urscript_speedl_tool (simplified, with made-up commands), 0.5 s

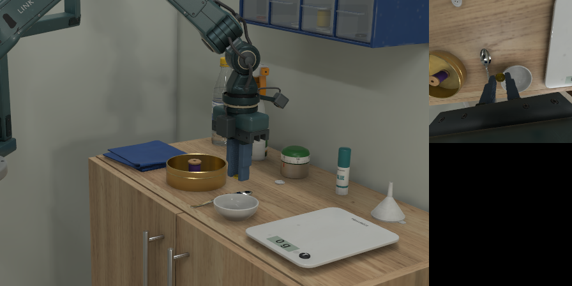R 56 436 1283, 0 100 0, 63 0 -78, 20. Camera 508, 1 28 96, 100 -2 0

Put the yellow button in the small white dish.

speedl(in_tool([-0.037, 0.057, 0.031, 0.00, 0.00, 0.00]), a=5)
rq_move(255)
